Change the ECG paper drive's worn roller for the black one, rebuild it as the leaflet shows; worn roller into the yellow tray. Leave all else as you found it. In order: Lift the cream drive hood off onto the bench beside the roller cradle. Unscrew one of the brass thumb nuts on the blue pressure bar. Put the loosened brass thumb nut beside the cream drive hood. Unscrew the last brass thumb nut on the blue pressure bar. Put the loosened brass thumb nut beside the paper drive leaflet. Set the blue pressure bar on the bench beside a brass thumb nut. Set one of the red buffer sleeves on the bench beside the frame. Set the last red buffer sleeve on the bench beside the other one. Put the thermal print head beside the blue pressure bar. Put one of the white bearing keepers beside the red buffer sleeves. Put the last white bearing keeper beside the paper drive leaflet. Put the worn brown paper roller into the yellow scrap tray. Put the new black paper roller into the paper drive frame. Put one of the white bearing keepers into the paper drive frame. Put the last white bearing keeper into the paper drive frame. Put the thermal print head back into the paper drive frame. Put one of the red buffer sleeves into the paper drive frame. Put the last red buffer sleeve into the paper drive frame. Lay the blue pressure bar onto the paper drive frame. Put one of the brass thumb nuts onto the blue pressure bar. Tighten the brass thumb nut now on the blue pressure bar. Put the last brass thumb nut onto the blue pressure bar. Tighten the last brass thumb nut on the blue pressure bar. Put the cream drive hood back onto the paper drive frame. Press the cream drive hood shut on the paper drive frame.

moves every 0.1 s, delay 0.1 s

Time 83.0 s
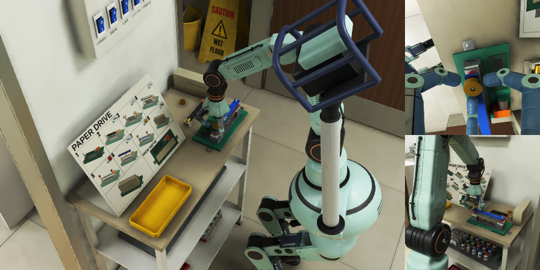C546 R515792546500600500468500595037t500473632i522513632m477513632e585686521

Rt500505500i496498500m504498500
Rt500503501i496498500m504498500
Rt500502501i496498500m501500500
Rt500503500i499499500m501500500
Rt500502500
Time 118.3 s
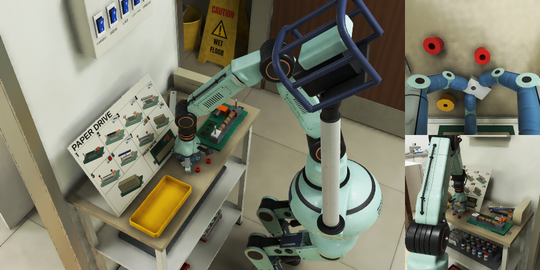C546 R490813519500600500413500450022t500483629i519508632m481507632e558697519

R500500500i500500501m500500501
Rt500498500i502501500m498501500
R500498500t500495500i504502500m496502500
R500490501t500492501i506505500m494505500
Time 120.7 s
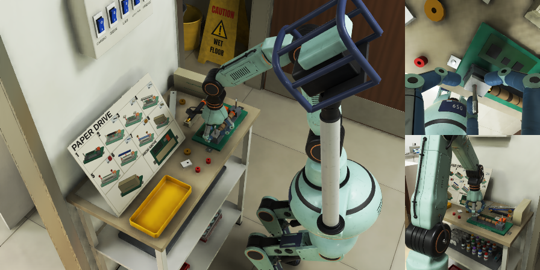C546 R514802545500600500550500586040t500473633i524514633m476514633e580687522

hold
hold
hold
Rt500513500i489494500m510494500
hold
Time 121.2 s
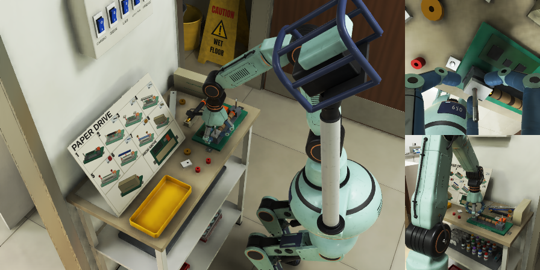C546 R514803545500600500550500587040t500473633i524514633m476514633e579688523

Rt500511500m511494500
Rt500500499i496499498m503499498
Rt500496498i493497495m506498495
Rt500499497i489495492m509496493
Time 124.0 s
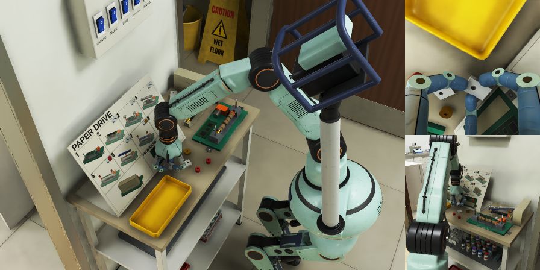C546 R474809510501600500413500550023t500484630i519508632m481508633e550703516

R501512500
hold
hold
hold
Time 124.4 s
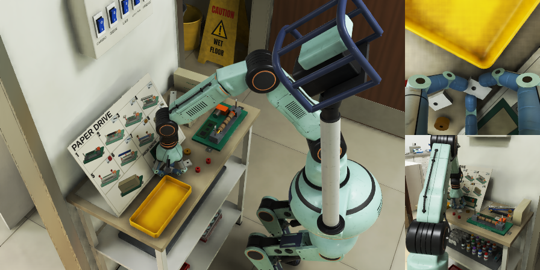C546 R474813510500600501413500550023t500484629i519508632m481508633e548705516

Ri495499498m505499498
R500500500i499500500m501500500
Rt500498500i502501500m498501500
R500498501t500495500i504502500m496502500
R500490501t500492502i505504500m495504500
R502480502t500493502i503504500m497504500
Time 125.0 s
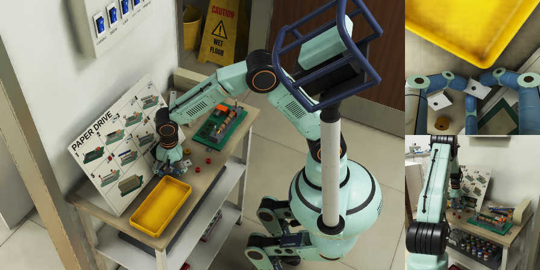C546 R474813510500600501413500550027t500482629i521509632m479509633e548704516

R509470510t500495502i501503500
R518462520t500497502
R526464530m500501500
R533470536t500499501i500501500
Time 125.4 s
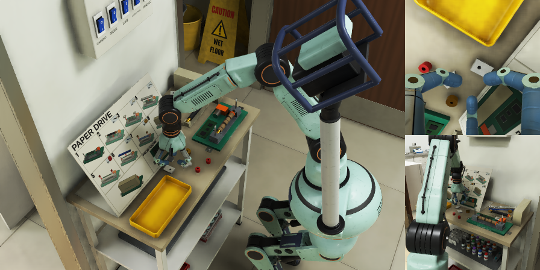C546 R478801515499600501413499550037t500474632i524513632m476513633e556698518

R536476540500500499500
R538481543
R539486544
R540490545
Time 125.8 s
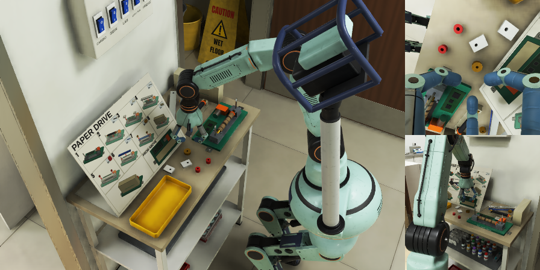C546 R494789532499600500413499550038t500473633i524513633m476514633e572690521

R540494545
R539499545
R539506544
R536514540
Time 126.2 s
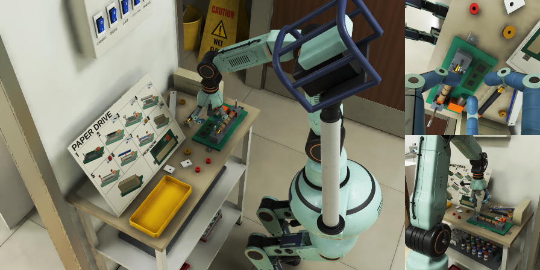C546 R512786552499600500413499550039t500473633i524513633m476514633e584686521

R526524529
R515532517
R507534508
R502530502
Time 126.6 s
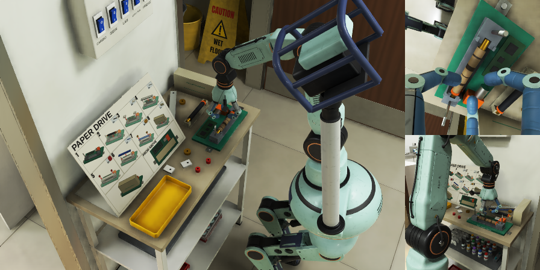C546 R524796564500600500413500550039t500473633i524513633m476514633e584686523

R501522500
R501515500
R500507500
hold
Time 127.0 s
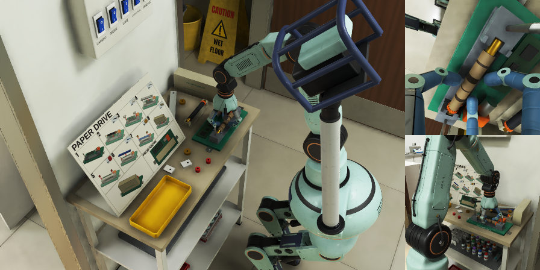C546 R524806565500600500413500550039t500473633i524513633m476514633e579688526

hold
hold
Rt500505500i496498500m505497500
hold
Rt500504500i496498500m505497500
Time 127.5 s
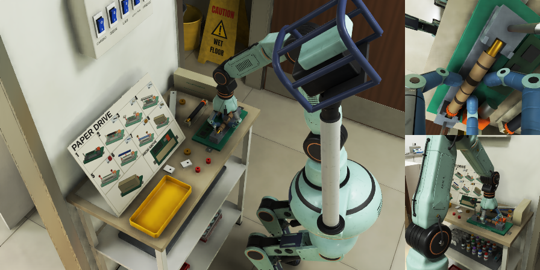C546 R524807565500600501413500550034t500476633i522513633m478512633e579688527

Rt500503500i496498500m505497500
Rt500498500i496498500m505497500
Ri496498500m505497499
Ri496497500m505497499
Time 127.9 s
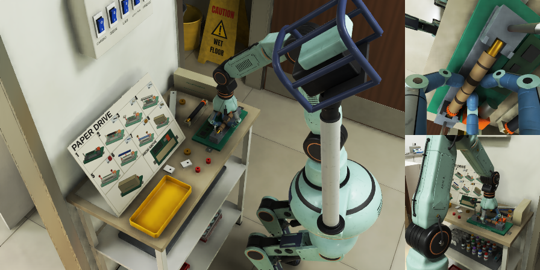C546 R524807565500600501413500550026t500477633i517510633m484510633e579688527

Ri496497500m505497499
Ri496497500m505497500
Ri500500499m505497500
Rt500504499i497498498m503498497
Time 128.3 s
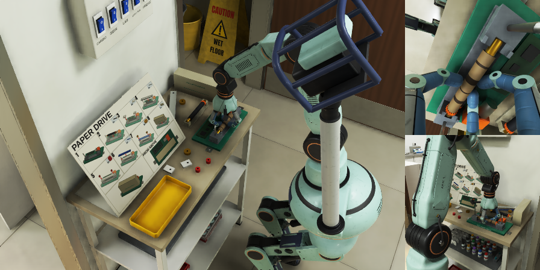C546 R524807565500600501413500550021t500476633i514508633m488508634e579688527

Rt500507497i494496495m505496494
Rt500508496i491495494m508494492
Rm507494494
R500495500t500508496i494495496m507494495
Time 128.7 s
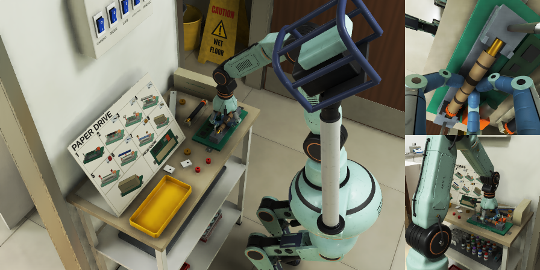C546 R524807565500600501413500550015t500478632i510507630m491508631e579688527

R500487500i495495497
R500476499i495495497
R499465499
R497456496
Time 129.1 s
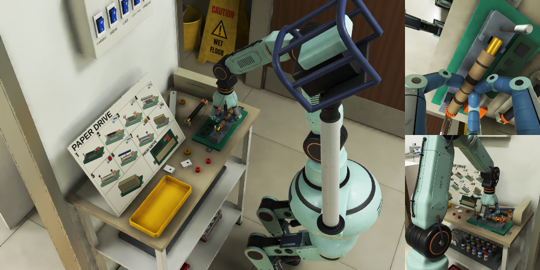C546 R524799565500600501413500550013t500478633i508507630m493507630e582687525

R494447491
R490445484
R484447476
R479455467
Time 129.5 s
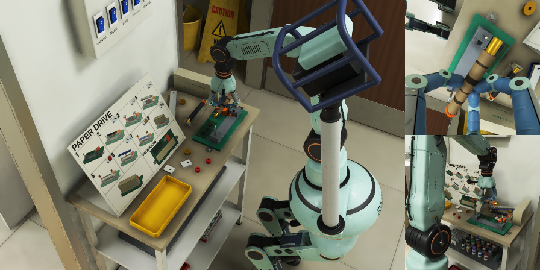C546 R521776559500600501413499550013t500478633i508507630m493507630e591684519

R474464459
R471477454
R468486449
R467495448
